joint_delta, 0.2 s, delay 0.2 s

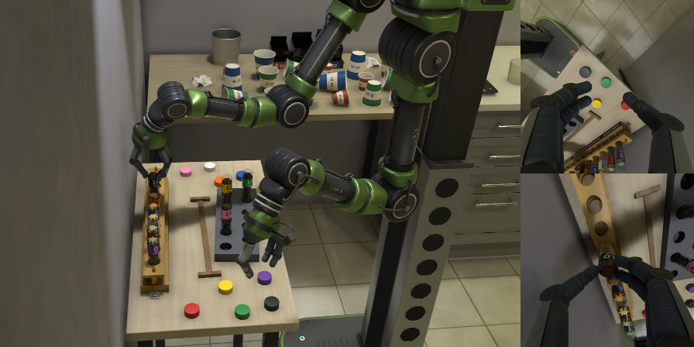R joints -19 26 84 -18 -76 -151, 650 -56 1048, -2 1 -100, -98 18 3, 21, tips 0 -20 145, 12 19 147, -12 18 147. L joints 20 -8 131 -11 -86 -165, 412 365 1070, -1 -1 -100, 78 62 -1, 44, tips 0 31 145, 12 -30 147, -12 -30 147. Torso joints 771. Base. Camera 591 1386 1984, -14 -83 -54, -99 13 4

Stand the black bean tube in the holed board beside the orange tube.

R500487457495553519485t500510497i500491497m500491496 L500500500500500500501t500500500i500500500m500500500 B500500500
